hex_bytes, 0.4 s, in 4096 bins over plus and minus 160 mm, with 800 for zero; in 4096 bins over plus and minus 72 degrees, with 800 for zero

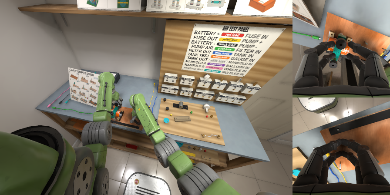R -54 712 393, -1 100 0, -87 0 49, 0, tips 19 -4 145, 18 5 145, -18 5 145, -18 -4 145. L -232 617 475, 0 100 0, 100 0 6, 33, tips 19 24 146, 18 -24 146, -18 -23 146, -18 24 146. Base. Camera 744, 0 74 67, 100 0 0

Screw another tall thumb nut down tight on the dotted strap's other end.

800800800800800800FFF80080080080080080080080080080080080080283E7F9802800619BD3800800800800800800800800800800800800800800800
